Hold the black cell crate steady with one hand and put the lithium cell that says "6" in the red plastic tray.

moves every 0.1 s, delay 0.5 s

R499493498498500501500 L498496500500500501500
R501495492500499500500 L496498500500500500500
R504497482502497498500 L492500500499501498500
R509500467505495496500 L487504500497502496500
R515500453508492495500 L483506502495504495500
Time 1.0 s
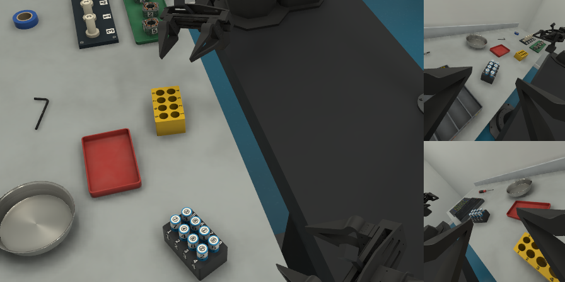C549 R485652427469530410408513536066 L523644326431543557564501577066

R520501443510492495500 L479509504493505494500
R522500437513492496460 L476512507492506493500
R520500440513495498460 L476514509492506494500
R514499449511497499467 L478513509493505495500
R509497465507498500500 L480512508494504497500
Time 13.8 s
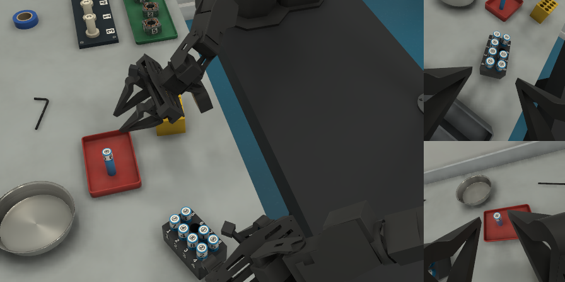C549 R459660399425559470456490589040 L503670340459576550579503561066

hold
hold
hold
hold
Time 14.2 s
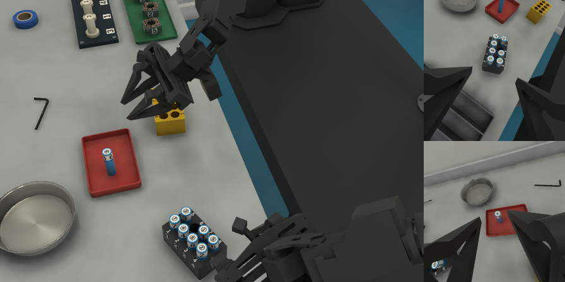C549 R461656400425559470457490590040 L505665338459577549580504560066

hold
hold
hold
hold
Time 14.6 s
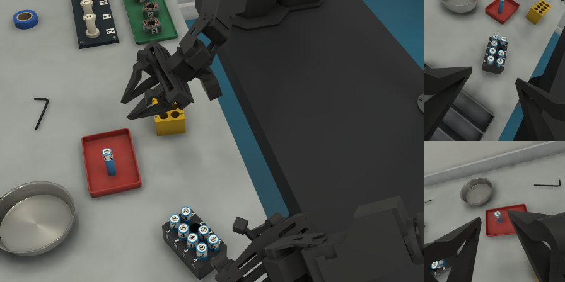C549 R461656400425559470457490590040 L505665337459577549580504560066

hold
hold
hold
hold
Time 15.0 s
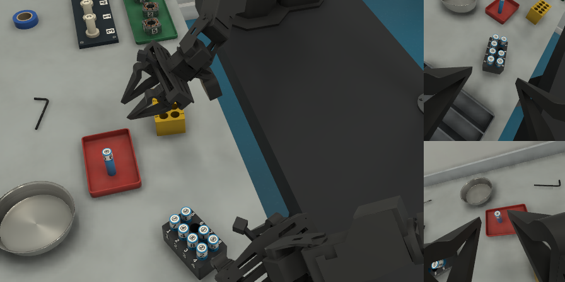C549 R461656400425559470457490590040 L505665337459577549580504560066

hold
hold
hold
hold
hold
hold
hold
hold
hold
hold
hold
hold
hold
hold
hold
hold
hold
hold
hold
hold
hold
hold
hold
hold
hold
hold
hold
hold
hold
hold
hold
hold
hold
hold
hold
hold
hold
hold
hold
hold
hold
hold
hold
hold
hold
hold
hold
hold
hold
hold
hold
hold
hold
hold
hold
hold
hold
hold
hold
hold
hold
R501481499 L496491500
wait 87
done
